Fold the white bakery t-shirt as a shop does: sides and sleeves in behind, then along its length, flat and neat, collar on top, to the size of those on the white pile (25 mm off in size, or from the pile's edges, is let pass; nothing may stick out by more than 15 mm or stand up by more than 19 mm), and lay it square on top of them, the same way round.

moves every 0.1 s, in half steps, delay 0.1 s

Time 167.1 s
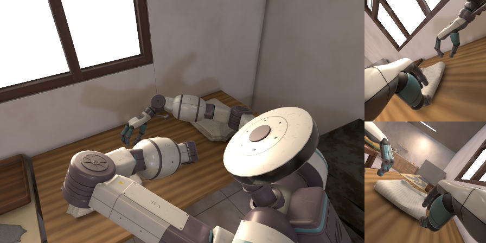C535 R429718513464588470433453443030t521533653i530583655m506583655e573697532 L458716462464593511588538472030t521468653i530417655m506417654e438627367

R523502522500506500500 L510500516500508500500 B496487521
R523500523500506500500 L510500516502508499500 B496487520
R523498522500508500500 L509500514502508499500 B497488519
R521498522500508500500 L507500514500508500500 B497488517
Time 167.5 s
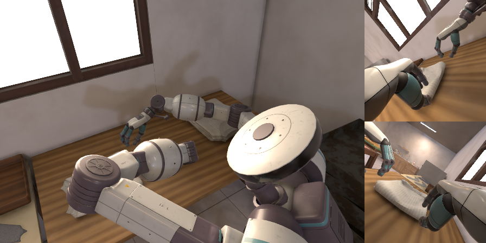C535 R429718512464588469433453443030t521533653i530583655m506583655e573696536 L458716462464593511589538473030t521468653i530417655m506417654e442628363

R519502518500506500500 L507500514500506500500 B497489516
R519502518500506500500 L507500514500506500500 B498490516
R517500517500506500500 L509500512500506500500 B498491515
R514500516500504500500 L505500509500506500500e504494505 B498491514
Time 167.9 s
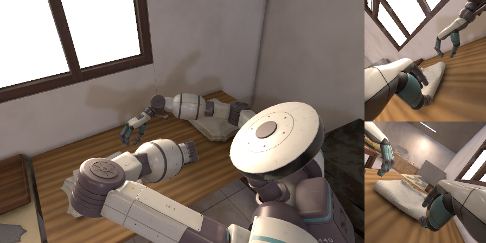C535 R428718512464588469433453443030t521533653i530583655m506583655e574696539 L457716462464593511588538472030t521468653i530417655m506417654e445628361

R514500516500504500500 L505500509 B498492513
R514500514500504500500 L506500511500504500500 B498493511
R512502510500504500500 L505502509502504499500 B498493510
R510500509500504500500 L502500506502504499500 B498494509
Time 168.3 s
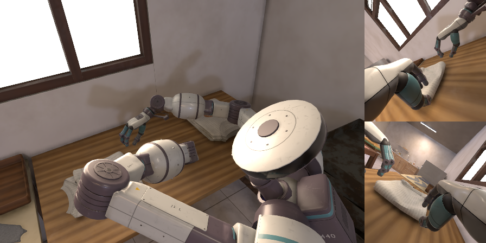C535 R428719512464588469433453442030t521533653i530583655m506583655e574695542 L457716462464593511589538473030t521468653i530417655m506417654e449628359

R508498510 L502500506 B499495508
R507498508500502500500 L504498505500502500500 B499496506
R505500507 L501500504500502500500 B499497505
R504502505500502500500 L501500502 B499498504
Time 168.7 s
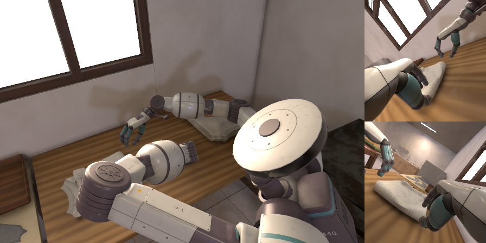C535 R428719512465588469433453442030t521533653i530583655m506583655e573694544 L457716462464593511589538473030t521468653i530417655m506417654e450628358

R503500501 L500500500
Re503492503
hold
hold
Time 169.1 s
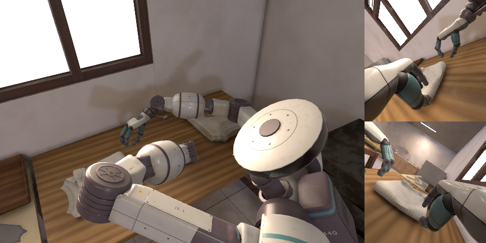C535 R428719511464588469433453442030t521533653i530583655m506583655e574694544 L457716461464593511589538473030t521468653i530417655m506417654e450628358

hold
R494500496 L494502500501496502500
R488500491 L487502498501492502500
R486502490498502501500 L483504500499490503500
R486504490 L482504498499488504500
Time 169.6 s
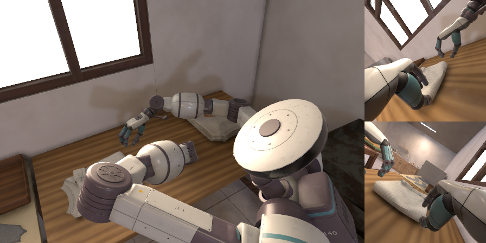C535 R426718510464588469433453442030t521533653i530583655m506583655e572694544 L455716461463592510589539477030t521468653i530417655m506417654e450629359

R485504488499502503500 L483506500499486504500
R485506488 L483508500500484506500
R485510488 L483512500500482506500e507508531
R486512490499502503500 L483514500500480506500
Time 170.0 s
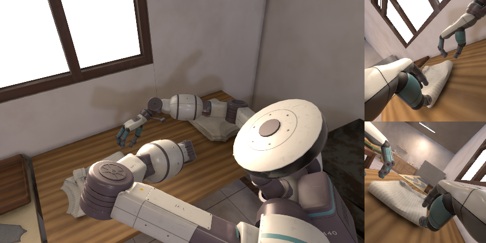C535 R423720508463587469433452444030t521533653i530583655m506583655e569695543 L451718461459591506590542487030t521468653i530417655m506417654e451631364

R488514491 L487516500498482507500
R491516493499502503500 L489518500498482507500
R491518493499502503500 L491520499500480506500
R492520495499502503500 L491520499500480506500
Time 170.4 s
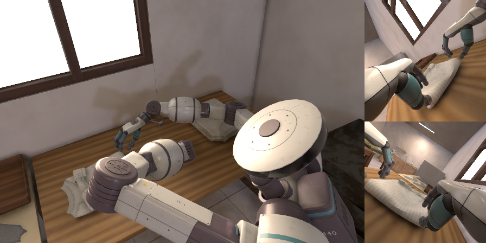C535 R420723506461587469433450445030t521533653i530583655m506583655e568698542 L448722460454589499589546500030t521468653i530417655m506417654e452636371

R494522496498502501500 L492522501499480504500e509520537
R495522498498502501500 L494522502498482505500e509522535
R497520497499502503500e499508498 L496522501498484507500e505536530
R497522497e504508499 L497524499500484506500e500544523
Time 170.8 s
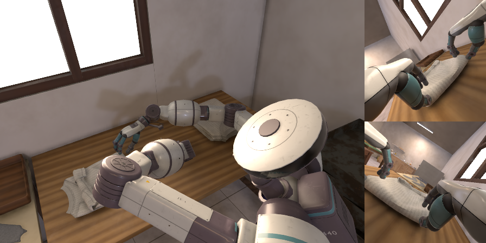C535 R419727505460586468433449447030t521533653i530583655m506583655e568700542 L446726460452587492586549512030t521468653i530417655m506417654e453642378

R497520499499502503500e504508499 L497520499499484504500e504532524
R497518499 L498518501499486504500e510516528
R499516498 L500514500499488504500e511506526
R499512498 L500512500499490504500e513496523
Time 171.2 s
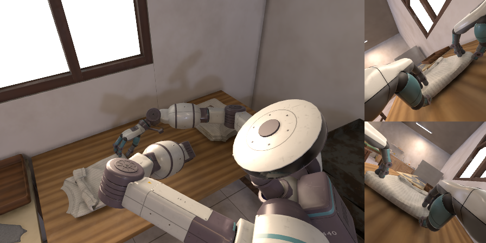C535 R418732505458585468433447448030t521533653i530583655m506583655e568702541 L445730460450585487583552522030t521468653i530417655m506417654e454646383

Le510492516
L498502501
R500502500
R500502500
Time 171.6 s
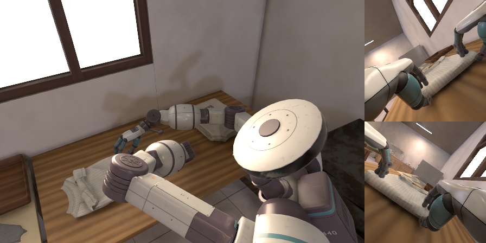C535 R418733505458585468433447448030t521533653i530583655m506583655e568702541 L445732460449585485581553525030t521468653i530417655m506417654e456646385

hold
hold
hold
R499498498
hold
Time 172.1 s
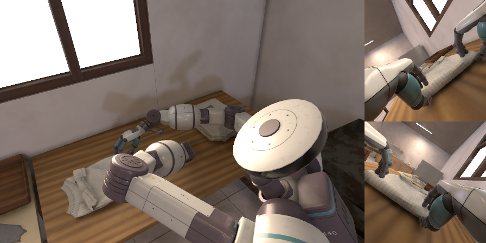C535 R418733504458585468433447448030t521533653i530583655m506583655e568702541 L445732460449585485581553524030t521468653i530417655m506417654e456645385

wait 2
R497502499t500503500i500495500m500496500 L497502499t500496500i500504500m500503500
R495504498t500505500i500493500m500495500 L495502498t500494500i500506500m500505500
R494504496i500493500m500495500 L493504498i500506500
R494502496t500504500i500493499m500495500 L493504498t500495500i500506500m500505500e492512490
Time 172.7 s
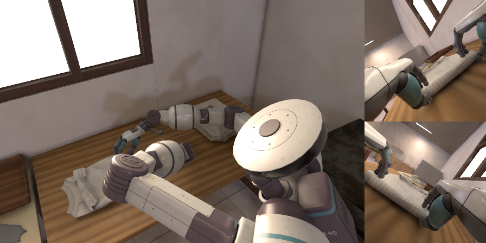C535 R418733504458585468433447448022t521536653i530578655m506579655e567703541 L445732460449585485581553524022t521464653i530421655m506420654e455646385

R494502496t500504500i500493499m500495500 L495502498t500495500i500506500m500505500
R494502496t500504500i500494500m500495500 L492504496t500495500i500506500m500505500
R494504496t500504500i500495500m500494500 L493504498t500495500i500507500m500505500
R495504498t500505500i500495500m500494500 L493504498t500495500i500507500m500505500
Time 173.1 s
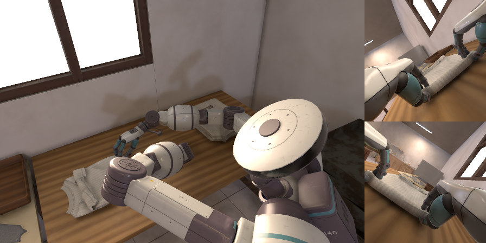C535 R416734503458585468433447448012t521540653i530571655m506574655e566703540 L443733459449585485581553524011t522458654i530427655m506426654e454647383

R494504496t500505500i500494500m500494500 L493502498t500494499i500507499m500505500
R494502496t500506500i500494500m500494500 L493502498t499494499i500508499m500505500e495508493
Rt500507499i500492499m500493499 Lt499498499i500509498m500506499e496508495
Rt500503499m500493499 L497504499i500503499m500506499
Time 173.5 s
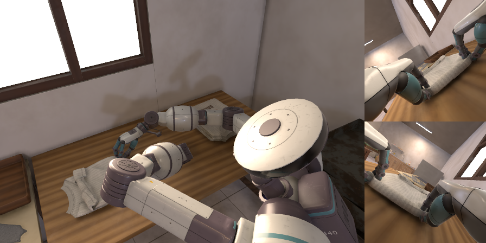C535 R415734502458585468433447448005t522542654i530567656m506568656e565703540 L442733459449585485581553524005t522457654i530432656m506430655e454648382

R500504500t500509497i500492497m500496498 Lm500506499
Rt501522493i499484494m501493496 L500502500m500506500
Rt503535487i499478490m501490494 Lm500506499
Rt503538485i498475489m501488494 Lt501485496i499511496m501505497
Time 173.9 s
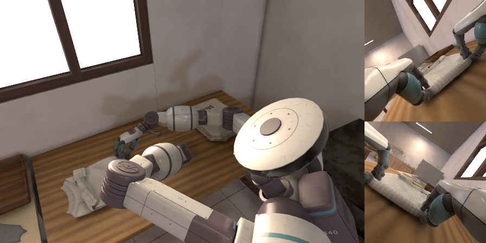C535 R415734502458585468433447448002t522542654i530565655m506565655e565703540 L442733459449585485581553524005t522458654i530432656m505434656e454649382

Lt502473491i499519493m501508495
Rt504536485 Lt504464485i499525489m501511493
Ri498474488
Rt503537484m501487493
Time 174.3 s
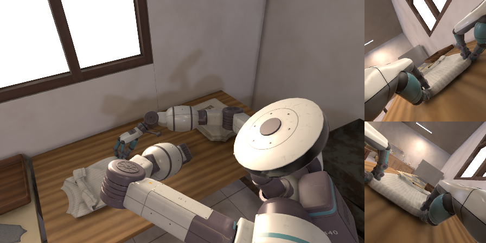C535 R415734502458585468433447448000t522544654i531565656m506565655e565703540 L442733459449585485581553524001t521456654i528434655m505435655e454649382

Li500524489
Lt504465485m502512494
hold
R500498500 L500500500
R497492499 L497494499501500497500
R496486499 L497488497
R495484498501500497500 L497484497501500497500
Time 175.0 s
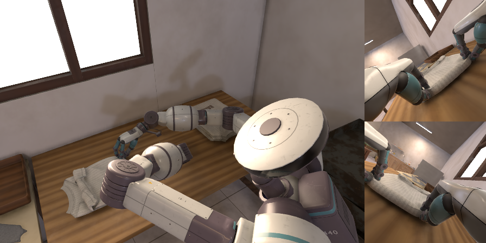C535 R415733502458585468433447448000t522544654i530565656m506564655e565702540 L442732459450585485581553525001t521456654i529435655m505435655e453648381

R497480497 L496480499501500496500
R497476497501500497500 L495478498
R497478497503500497500 L497476497501500497500i499524489
R497476497503500497500 L497476497501500497500e504472492
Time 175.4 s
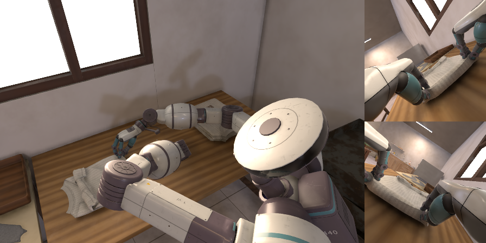C535 R414729502460586469432449447000t522544654i530565656m506564655e563699540 L441728458452586486583551525001t521456654i529435655m505435655e452645378

R497474497 L495474498501500496500e510458498
R496472499501500497500 L495472498e515446499
R495470498503500497500 L495470498501500496500e516444496
R497466497503500497500 L495468498e509458490
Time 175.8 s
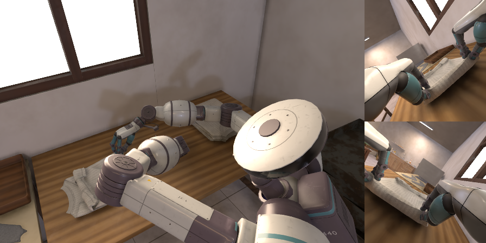C535 R414724501462587470431451447000t522544654i530564656m506564655e562698541 L440723458453587486584549525001t522456654i531435655m505435655e454638378

R496468495503500497500 L497468497501500496500e500476483
R495466498503500497500 L495466498502500495500e499478481
R495466498503500497500 L495464498502500495500
R495464498503500497500e488472502 L495464498501500496500
